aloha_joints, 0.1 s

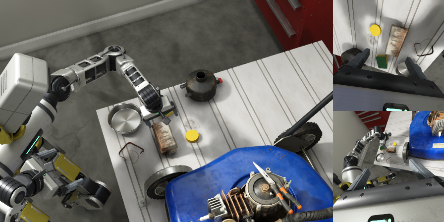R joints 97 40 -37 109 -60 89 21, 327 -69 550, 11 76 -64, 92 -32 -23, 110. L joints 27 67 -21 118 62 -109 168, 376 387 183, 8 20 -98, -69 -70 -19, 100. Torso joints 259. Camera 966 -480 1823, -30 46 -83, 89 45 -7
[0.472, 1.163, -0.364, 2.063, 1.091, -1.905, 2.924, 0.91, 1.697, 0.706, -0.654, 1.907, -1.051, 1.555, 0.364, 1.00, 0.259]

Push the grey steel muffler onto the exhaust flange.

[0.442, 1.098, -0.423, 1.928, 1.086, -1.879, 2.852, 0.91, 1.697, 0.706, -0.654, 1.908, -1.051, 1.555, 0.364, 1.00, 0.259]
